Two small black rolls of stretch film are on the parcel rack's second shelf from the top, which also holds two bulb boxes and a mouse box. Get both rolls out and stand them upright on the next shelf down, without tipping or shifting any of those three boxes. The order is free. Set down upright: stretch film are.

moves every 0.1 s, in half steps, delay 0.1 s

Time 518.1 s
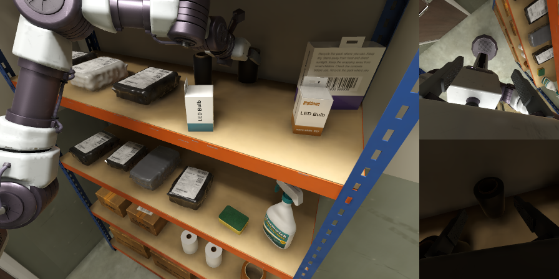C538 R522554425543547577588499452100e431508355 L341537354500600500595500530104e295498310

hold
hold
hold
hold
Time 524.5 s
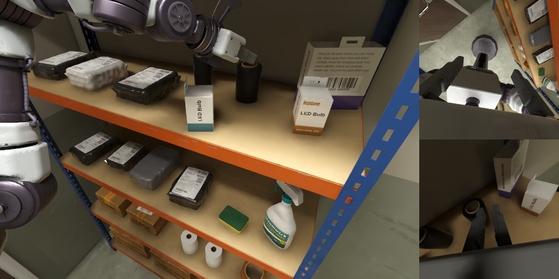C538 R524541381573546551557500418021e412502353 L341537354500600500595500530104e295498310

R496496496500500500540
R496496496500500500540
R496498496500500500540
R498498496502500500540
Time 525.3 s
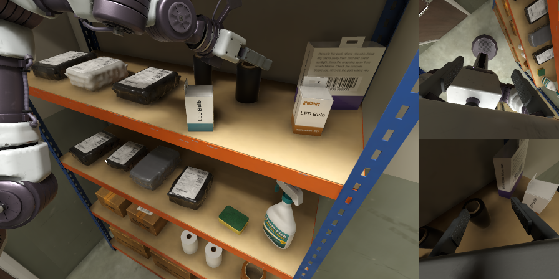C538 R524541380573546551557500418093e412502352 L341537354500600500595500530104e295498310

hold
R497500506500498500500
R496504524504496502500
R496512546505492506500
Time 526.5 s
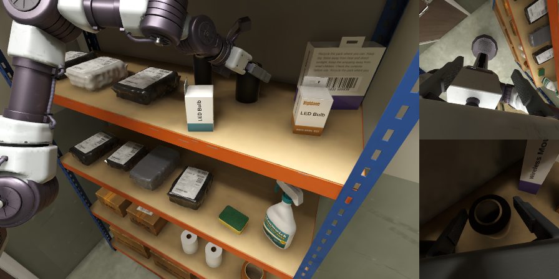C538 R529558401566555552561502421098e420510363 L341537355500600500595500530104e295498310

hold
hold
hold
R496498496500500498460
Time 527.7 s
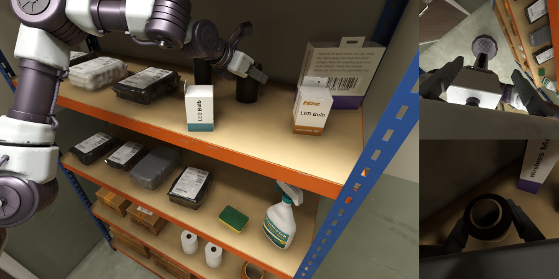C538 R530560401566556550560500420069e422512366 L341537354500600500595500530104e295498310

R495476494
R491466491
R485466485
R481474484
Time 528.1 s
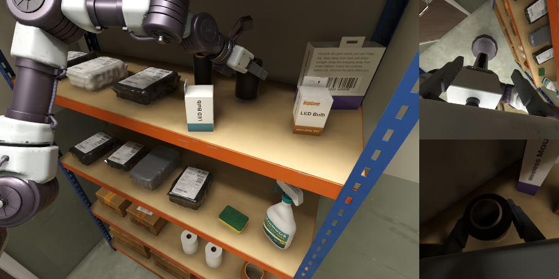C538 R530556400566555551560501420069e421511364 L341537355500600500595500530104e295498310

hold
hold
R500498498
hold
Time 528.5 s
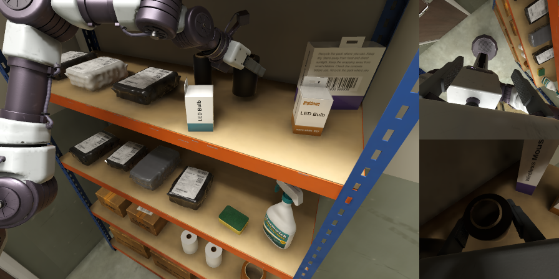C538 R528554399566555551560500420069e419509363 L341537354500600500595500530104e295498310

hold
hold
R495492494
R491492493
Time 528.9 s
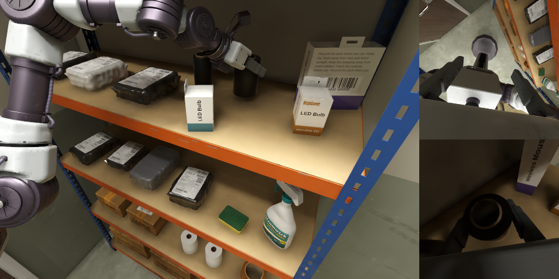C538 R528554399566555551560501420069e419509363 L341537354500600500595500530104e295498310

R493492493
hold
hold
R498498496
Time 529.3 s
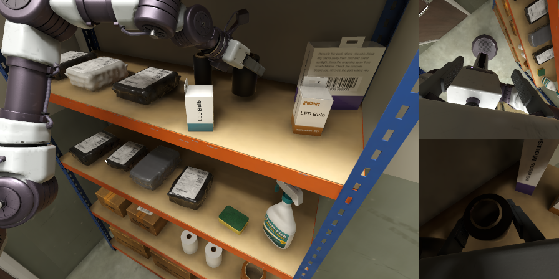C538 R527553399566555551560500420069e418509363 L341537354500600500595500530104e295498310

hold
R497494492
R494484475500504498500e493492491
R494470453500506498500
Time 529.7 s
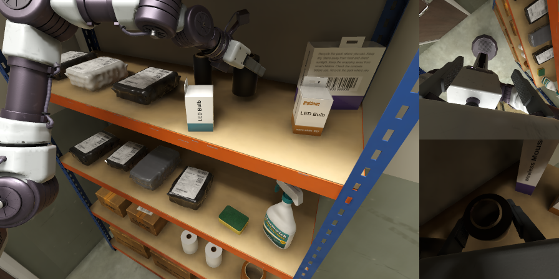C538 R527553398566555550560500420069e418509363 L341537355500600500595500530104e295498310

R492458427500510498500
R490452405500514500500
R485456388500518500500
R482466384500518500500
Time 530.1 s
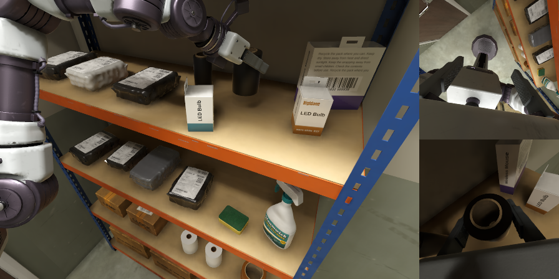C538 R526545383571555545553500416069e415505357 L341537354500600500595500530104e295497310

R478478382498520500500
R476488382498520502500
R472494381500522502500e468486473
R468498379500522500500e466488475
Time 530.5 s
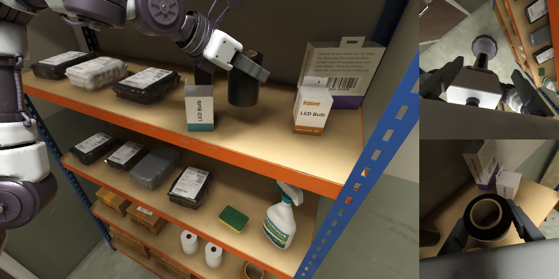C538 R522542359576555534541500409069e409501351 L341537354500600500595500530104e295498310

R462498380500522500500e466490479
R460500380500524502500e467492483
R458502384500524502500
R461504396498520500500
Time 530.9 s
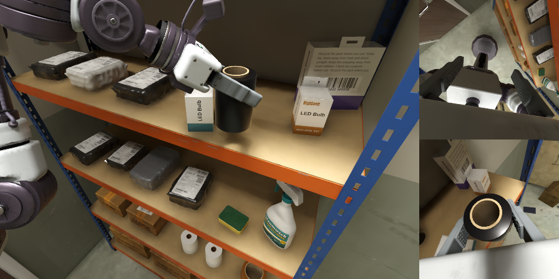C538 R515542335580555522526500404069e402498345 L341537354500600500595500530104e295498310

R467504417498518500500
R477502442500512502500
R489500469500506502500
hold
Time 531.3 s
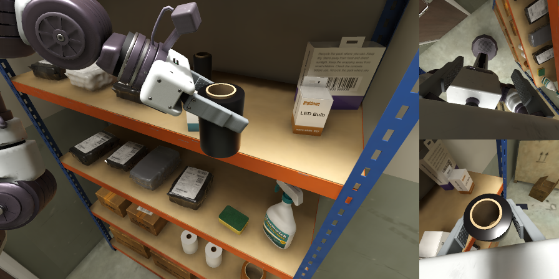C538 R509543320582556513516500401069e397498342 L341537354500600500595500530104e295498310

R498498496
hold
hold
hold
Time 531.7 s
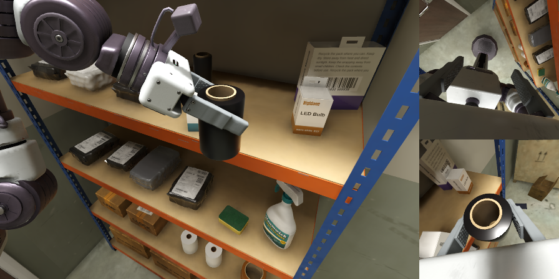C538 R509543320582556513516500401069e397497342 L341537355500600500595500530104e295498310

hold
hold
R498498496
hold
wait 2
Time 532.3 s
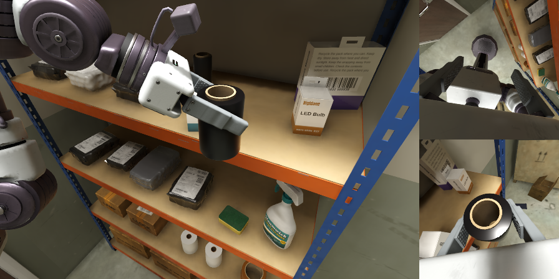C538 R509543320582556513516500401069e397497342 L341537354500600500595500530104e295498310

R496500496 L498500496
R496504496e496508502 L498506496e500508502
R498512496e496516502 L498512496e500516502
R498518496e498524502 L496520496e500524502
R498524498e498530504 L496526496e500528502
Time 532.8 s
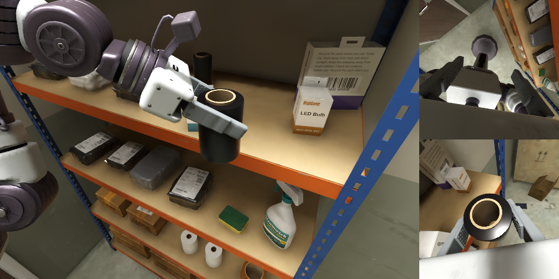C538 R509545320582556513516499401069e397499342 L341539354500600500595500530104e295499310

R496532498e498536504 L498534496e500536502
R496538496e498542504 L498540496e502542504
R496544496e500544504 L498546498e502544502
R498552496e502546504 L496554496e506544501
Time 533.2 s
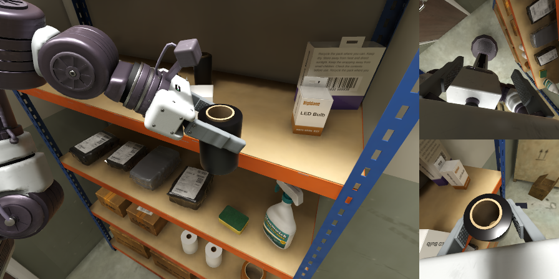C538 R509553320582556513516499401069e397506342 L341547354500600500595500530104e295506310

R498552496e502546504 L498554496e506544501
R498544496e498544502 L498546496e502544502
R498538496e496544502 L498540496e500544502
R496540496e498544502 L496542496e500544502
